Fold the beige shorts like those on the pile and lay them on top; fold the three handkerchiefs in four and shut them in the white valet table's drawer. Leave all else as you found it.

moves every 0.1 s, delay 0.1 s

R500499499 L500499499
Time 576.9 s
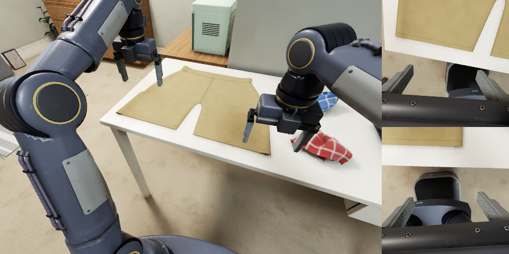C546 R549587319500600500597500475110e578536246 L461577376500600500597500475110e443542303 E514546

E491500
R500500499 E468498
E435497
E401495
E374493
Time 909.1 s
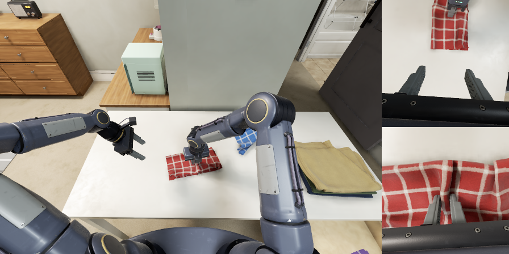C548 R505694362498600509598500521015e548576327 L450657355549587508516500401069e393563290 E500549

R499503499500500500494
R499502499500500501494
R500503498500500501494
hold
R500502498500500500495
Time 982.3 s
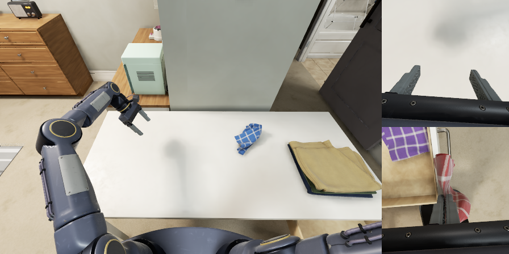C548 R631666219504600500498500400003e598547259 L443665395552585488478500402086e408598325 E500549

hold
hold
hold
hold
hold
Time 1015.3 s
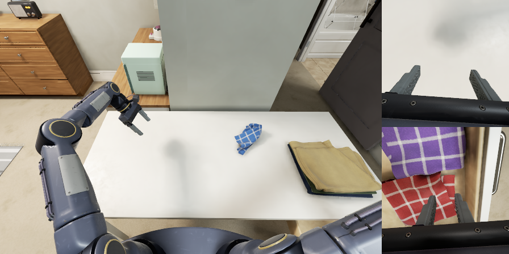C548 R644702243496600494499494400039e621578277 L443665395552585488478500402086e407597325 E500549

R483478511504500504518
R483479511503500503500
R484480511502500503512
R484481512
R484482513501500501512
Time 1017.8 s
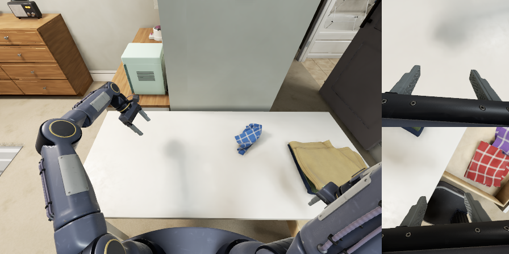C548 R611662293501600500553500415065e573537274 L443665395552585488478500402086e408597325 E500549

R480497538502485500500
R480497539502485499497
R480497539502485499500
R480498539501485500497
R479498541501485500500
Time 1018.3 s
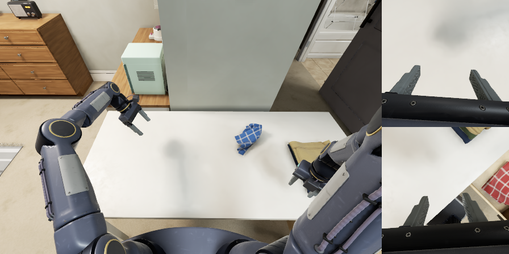C548 R599661316502600503576501435055e567538281 L443665395552585488478500402086e408597325 E500549

R479498541501485500497
R479498541502485499500
R480498539502485499497
R480498541502485500500
R481498541501485500497e489511522
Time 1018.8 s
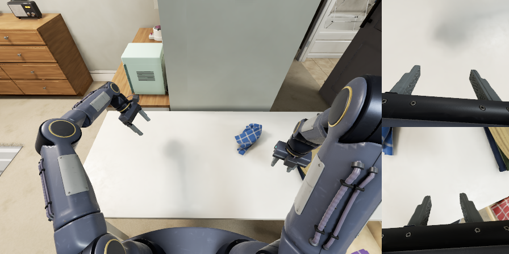C548 R588660338502600505591500459049e562541290 L443665395552585488478500402086e408597325 E500549

R483499539501486499500e489512522
R482499540502485499497e491513521
R484500539501486500500e493514522
R484502539500487500500
R486505538500489500500
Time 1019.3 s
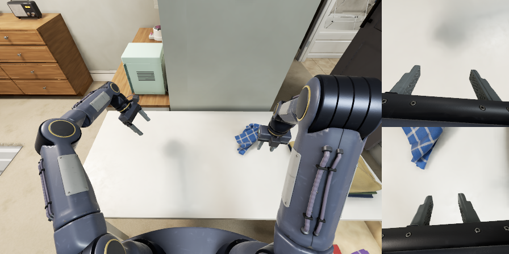C548 R580660358501600506598500482043e557547302 L443665395552585488478500402086e408597325 E500549

R486508538500490500495
R486511539500489500500
R486513539500489500497
R487515539499489501500
R487517539499489501500
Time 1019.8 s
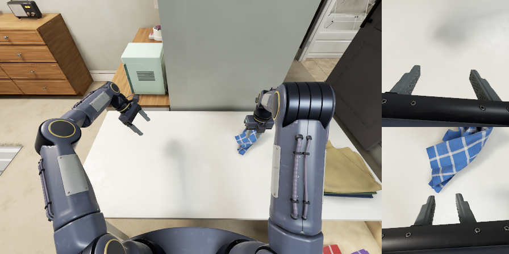C548 R572665381500600505600500504035e554559315 L443665394552585488478500402086e408597325 E500549

R488519539500489500500
R489517536500490500500
R493510521500494500500
R498503507501498500497
hold
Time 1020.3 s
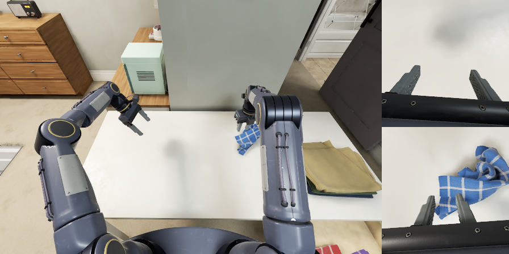C549 R567673397499600503598500520035e554577327 L443665394552585488478500402086e407597324 E500549

hold
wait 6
R501499499
hold
hold
hold
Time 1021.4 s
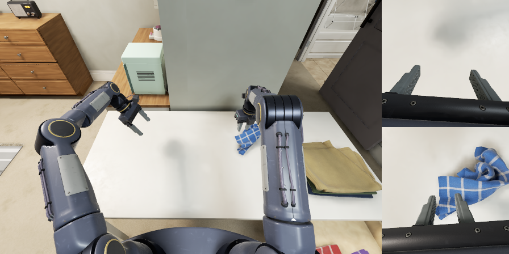C549 R567673397499600504598500519032e554577327 L443665394552585488478500402086e408597325 E500549

R501506501499500500500
R501513503
R501518504499500500500
R501517503499500500500
R501517502499500499500
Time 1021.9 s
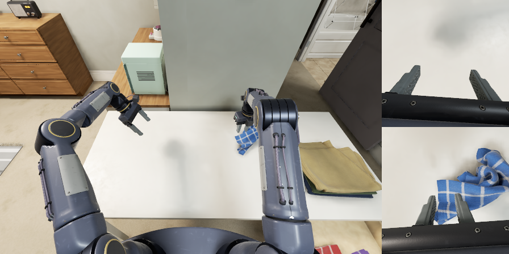C549 R567678399499600502598500519032e554582329 L443665394552585488478500402086e408597325 E500549

R501516501499500499500
R501517500
R501517500499500500500
R500517499
R500515499
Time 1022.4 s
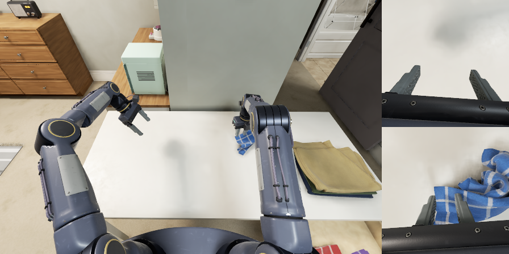C549 R568687400500600500598500519032e554590332 L443665394552585488478500402086e408597324 E500549

R500510499
R500503499
hold
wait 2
R501500499
R501502499
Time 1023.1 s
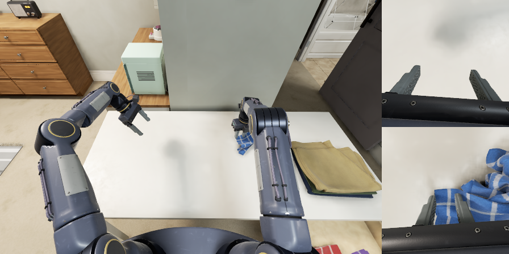C549 R568692400500600500598500519032e554593333 L443665394552585488478500402086e408597324 E500549

R500503498
R500504499
R500504499
R501504499
R500503499
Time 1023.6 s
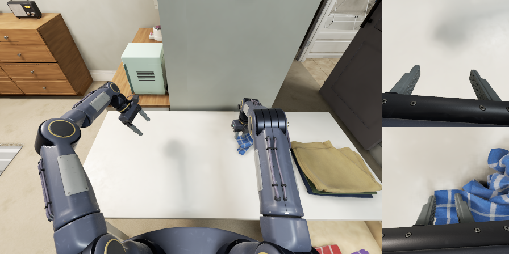C549 R568694400500600500598500519032e555594334 L443665394552585488478500402086e408597324 E500549

R500504499
R500499499
hold
hold
hold
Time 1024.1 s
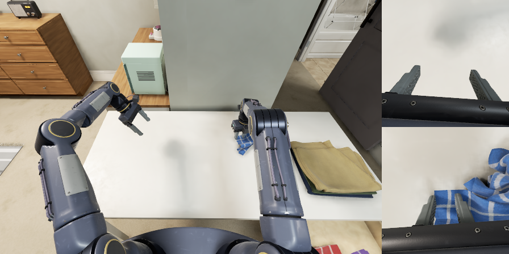C549 R568694400500600500598500519032e555595334 L443665394552585488478500402086e408597325 E500549

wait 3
R501501499
hold
R500502498
hold
hold
R501502499500500500497
hold
R500503498501500500496
hold
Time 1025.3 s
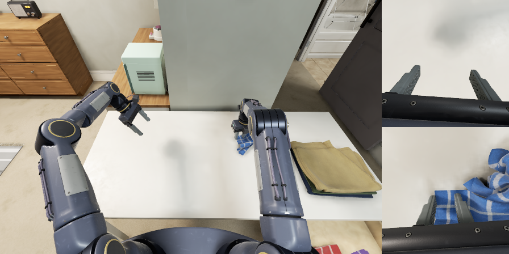C548 R568694400500600500598500519030e555595334 L443665394552585488478500402086e408597325 E500549

R501502498500500500496
hold
R501503498500500500496
hold
R501503498500500500496
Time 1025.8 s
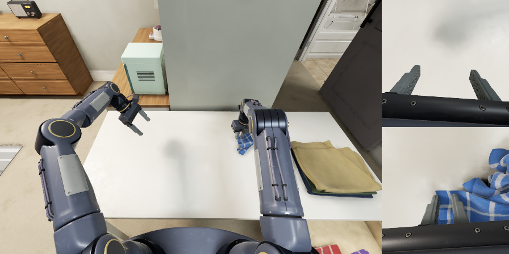C548 R568694400500600501598500519021e555594334 L444665394552585488478500402086e408597325 E500549

hold
R501503498500500500495
hold
R502502498500500500494
R502503498499500500494
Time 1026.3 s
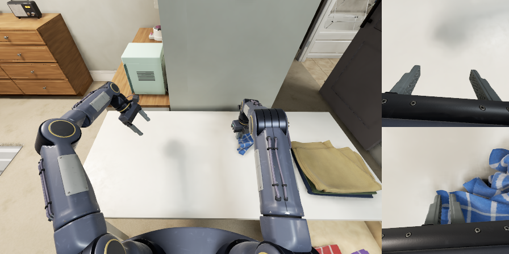C548 R567694400499600501598500519013e555594334 L444665395552585488478500402086e408597325 E500549

R501503498499500500495
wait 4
R500502498
hold
hold
R501503498
hold
hold
hold
R500499498500497500510
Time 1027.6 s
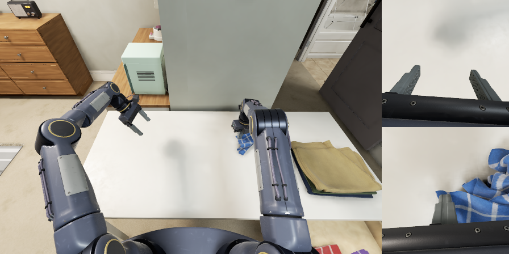C548 R568694400499600500598501519000e555595334 L444665394552585488478500402086e408597325 E500549

R500495498500495499509
R500491498500494499500
R500489498500494500521
R501489497500495500500
R502490497500497500535
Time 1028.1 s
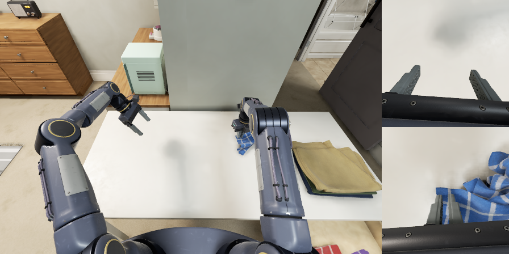C549 R567691400500600500596500527008e555592333 L443665394552585488478500402086e408597324 E500549

R502490496
R502492495500500500534
R503497496
R503503497
R502508497
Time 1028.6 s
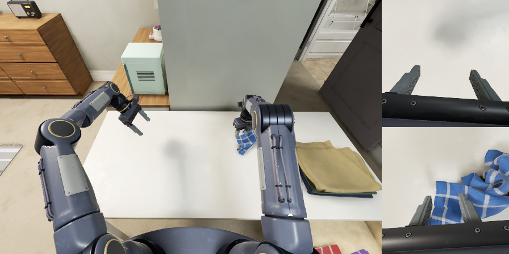C549 R568688398500600500596500530046e556588332 L443665394552585488478500402086e408597325 E500549

R501509498
R500509498
R500508499
hold
hold
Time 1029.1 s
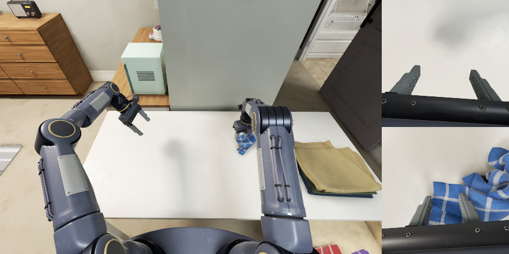C549 R569692398500600500596500530046e556591333 L443665394552585488478500402086e408597324 E500549

hold
hold
R501500499
R501501500
R500502500
R500503499501500500500
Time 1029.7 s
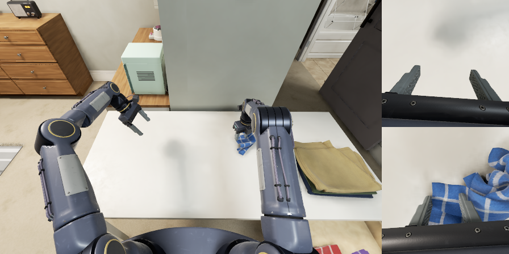C549 R569693398500600500596500529046e556591333 L443665394552585488478500402086e408597325 E500549

R500504499
R500504499
R500504499
R500499499
hold
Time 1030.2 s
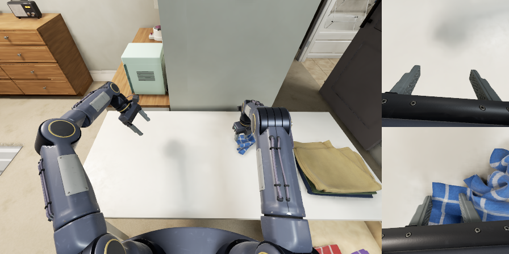C548 R569694398501600501596499529046e556592333 L443665395552585488478500402086e408597325 E500549

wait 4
R501500499
R501501499
R500502499
R500502498
R500503498
hold
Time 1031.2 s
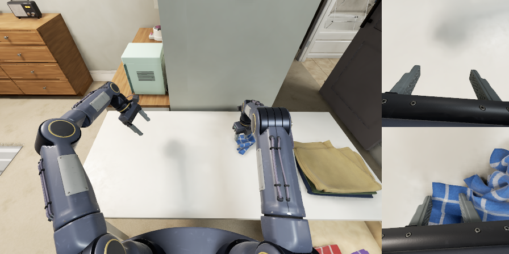C548 R569694398501600501596499529046e556592333 L443665394552585488478500402086e408597325 E500549

R500503499500500501494
hold
hold
hold
hold
hold
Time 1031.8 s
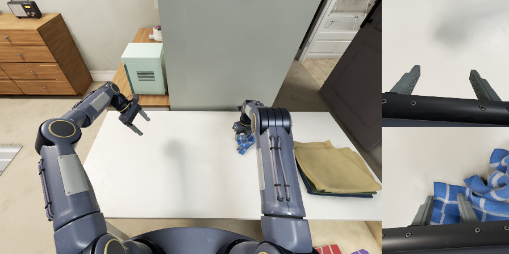C548 R569694398500600501596500529041e556592333 L443665395552585488478500402086e408597325 E500549

R500502498500500500495
hold
R501503498
hold
R500503498500500500495
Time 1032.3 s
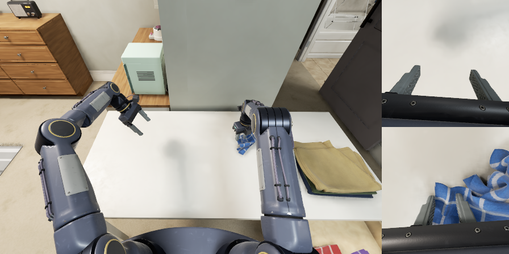C548 R569694398500600501596500529036e556592333 L444665394552585488478500402086e408597325 E500549

hold
hold
hold
R501503498500500500495
hold
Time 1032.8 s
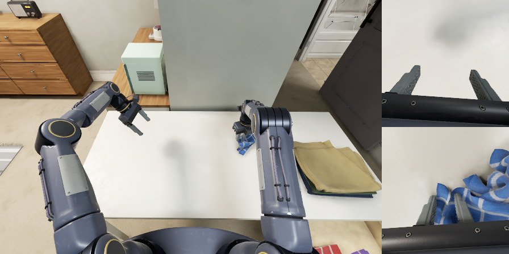C548 R569694398500600501596499530031e556592333 L443665395552585488478500402086e408597325 E500549

hold
hold
R501503498499500500494
hold
R501503498500500500500
hold
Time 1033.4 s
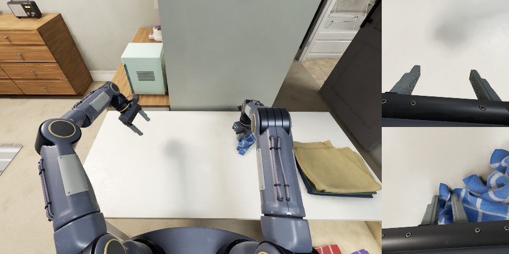C548 R569694398500600500596500530021e556593333 L444665395552585488478500402086e408597325 E500549

R500503498500500500495
hold
hold
hold
R501503498500500500492
R501503498500500500492
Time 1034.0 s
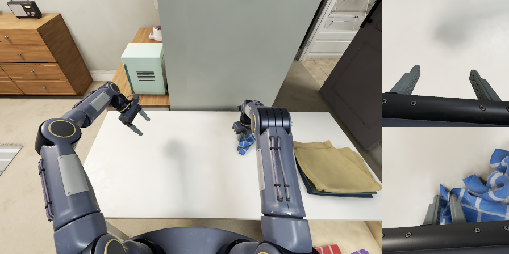C548 R569694398500600501596500530016e556592333 L443665395552585488478500402086e408597325 E500549

R500503498500500500495
hold
R500503498
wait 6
R500502498
hold
hold
R500498498500499501500 L512498496500497501496
R500494497501499501500 L523496494500494502493
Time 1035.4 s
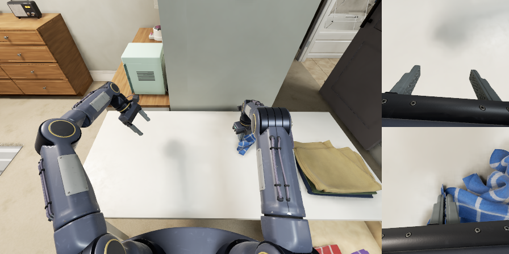C549 R569694398500600501595499530003e556592333 L444665394552585489479500402086e408597325 E500549

R501490498502499501500 L528495492501493503500
R501488498 L528496491501492503500
R501488499502499501500 L528496491500492503496
R501489498 L528496492500493502494
R502489498502499500500 L527497492500493502500
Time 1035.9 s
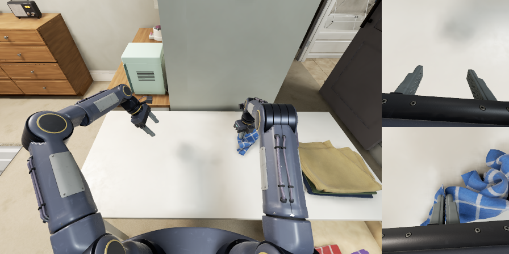C549 R569690398499600503595500531003e557588332 L457663391549587495491499400077e408587322 E500549

R502488498 L527498492500492503500
R502488498501499501500 L527497492501492503500
R502489498501499501500 L527498491501493503496
R502489498 L527499491500493502500
R502488498501500500500 L528499490500493502500
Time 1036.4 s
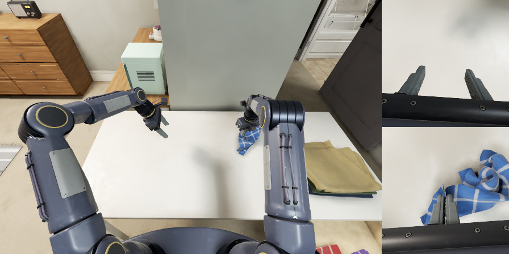C549 R570684397498600505594500533003e558582329 L471662387544590502505500400069e413579320 E500549

R503489498 L527499490500493502500
R503489498 L526499490500493501497
R503488498 L527499490500493501500
R504488497 L527499490500493501500
R504489497 L527499489499493501500
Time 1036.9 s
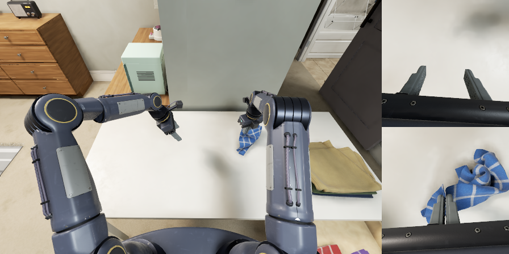C549 R572678397498600506594500533003e559578327 L487662382541591508519500402066e421573321 E500549

R504489498 L526499489499493502497
R505489498 L526499489500493502500
R506488498 L527499489500493501500
R506488497 L526499490500493501500
R505488497 L526499490500493501497
